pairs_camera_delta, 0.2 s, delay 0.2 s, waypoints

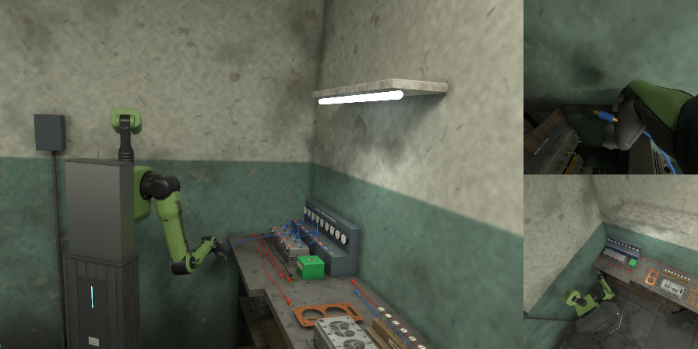R -199 470 1914, 62 68 39, -33 -23 92, 14, tips 17 26 106, 17 68 108, 6 44 74, -10 40 66. Base. Camera 1513, 5 -99 -16

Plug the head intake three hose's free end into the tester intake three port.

position x=+1 y=+0 z=+0 rotation rx=+0.0 ry=-0.1 rz=+0.1 grip=+1 thumb thumb_x=+0 thumb_y=-1 thumb_z=+0 index index_x=+0 index_y=+1 index_z=+0 middle middle_x=+0 middle_y=+0 middle_z=-1 ring ring_x=+0 ring_y=+0 ring_z=+0 | base forward=+0 left=+0 turn_left=+0.0
